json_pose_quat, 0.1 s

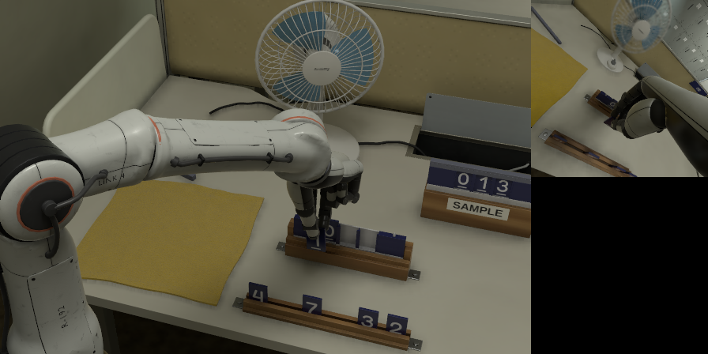R 561 -55 162, 2 -7 -100, 96 29 0, 0, tips 22 56 177, 33 78 178, 9 77 178, -14 60 80, -31 60 72. Base. Camera -326 -580 1046, 65 46 -60, 57 -82 -1
{"arm": {"position": [0.561, -0.055, 0.162], "rotation": [0.029, 0.595, 0.803, -0.021], "gripper": 0.000, "thumb": [0.022, 0.056, 0.177], "index": [0.033, 0.078, 0.178], "middle": [0.009, 0.077, 0.178], "ring": [-0.014, 0.060, 0.080], "little": [-0.031, 0.060, 0.072]}, "base": [0.000, 0.000, 0.000]}

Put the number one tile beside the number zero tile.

{"arm": {"position": [0.608, -0.059, 0.161], "rotation": [0.057, 0.596, 0.800, -0.028], "thumb": [0.023, 0.072, 0.172], "index": [0.032, 0.071, 0.176], "middle": [0.008, 0.068, 0.174], "ring": [-0.015, 0.060, 0.080]}}
